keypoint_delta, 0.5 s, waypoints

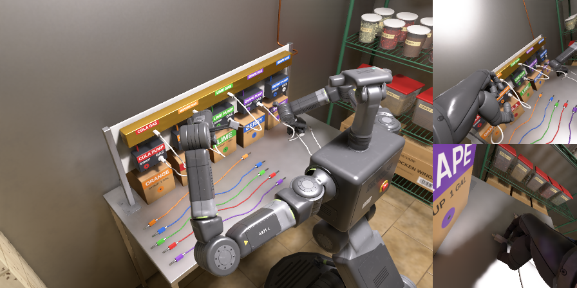R 350 1099 1371, -6 99 9, 88 0 48, 3, tips 18 32 106, 18 57 108, 6 43 74, -10 40 66, -21 39 59. L -51 646 831, 19 88 43, 15 41 -90, 18, tips 17 -24 106, 17 -70 107, 6 -43 74, -10 -41 66, -21 -39 59. Base. Camera 1103, -4 64 77, 100 6 0

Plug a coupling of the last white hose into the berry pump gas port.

R503507496498498514490498510t500506497i501493496m501500495r500500495l501501495 L501500500499502496498498504t499500500i500499501m500500500r500500500l500500499 B500500500
